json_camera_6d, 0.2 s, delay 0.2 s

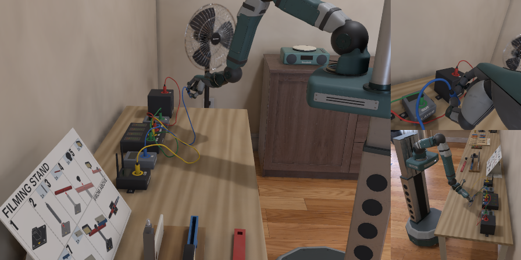R -28 -149 1823, -62 72 30, -34 -60 73, 1, tips 18 35 106, 20 57 108, 6 45 63. Base. Camera 698, 1 -93 -38
{"arm": {"position": [-0.028, -0.149, 1.823], "rotation": [-0.707, -0.349, -0.615, -0.338, -0.597, 0.727], "gripper": 0.001, "thumb": [0.018, 0.035, 0.106], "index": [0.020, 0.057, 0.108], "middle": [0.006, 0.045, 0.063]}, "base": [0.000, 0.000, 0.000]}

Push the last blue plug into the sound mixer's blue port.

{"arm": {"position": [-0.080, -0.138, 1.784], "rotation": [-0.574, -0.613, -0.542, -0.244, -0.504, 0.829], "gripper": 0.000, "thumb": [0.019, 0.040, 0.104], "index": [0.020, 0.051, 0.104], "middle": [0.006, 0.045, 0.063]}, "base": [0.000, 0.000, 0.000]}
